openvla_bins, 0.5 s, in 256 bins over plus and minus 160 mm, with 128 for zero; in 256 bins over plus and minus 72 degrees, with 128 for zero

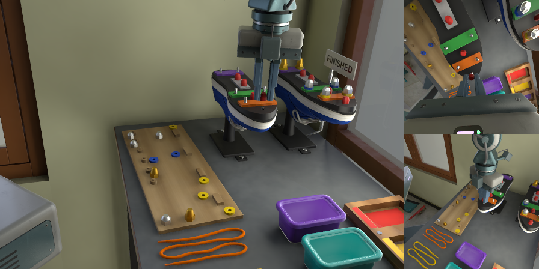R 117 -78 764, -3 90 44, 100 6 -6, 13. Base. Camera 1229, 3 -90 -44

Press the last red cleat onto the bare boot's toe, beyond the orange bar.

128 137 132 128 128 128 1 128 128 128
